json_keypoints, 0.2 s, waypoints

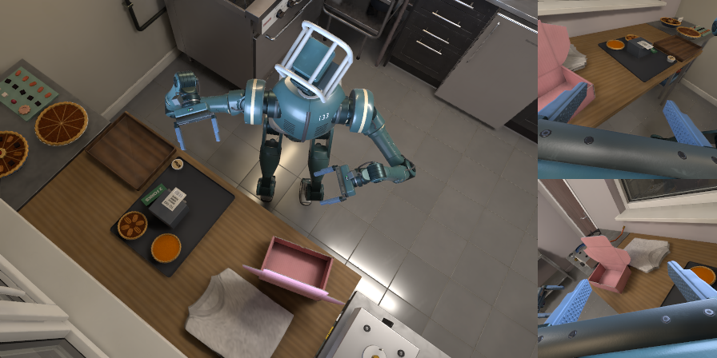R 339 -365 454, 87 33 -37, 27 -94 -19, 110. L 388 69 268, 22 -89 -40, -98 -20 -8, 110. Base. Camera 881 -127 1492, -38 0 -92, -9 100 4
{"right": {"points": [235.0, -404.5, 499.1, 321.4, -303.9, 466.6, 356.9, -426.5, 441.8]}, "left": {"points": [362.2, 175.4, 315.9, 324.9, 55.5, 262.5, 451.7, 81.8, 272.9]}, "base": [0.0, 0.0, 0.000]}

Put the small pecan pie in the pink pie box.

{"right": {"points": [247.9, -425.3, 480.8, 336.6, -347.3, 432.1, 362.8, -430.3, 425.3]}, "left": {"points": [361.8, 175.5, 315.1, 324.6, 55.5, 261.7, 451.4, 81.9, 272.1]}, "base": [-0.3, 0.7, -0.001]}
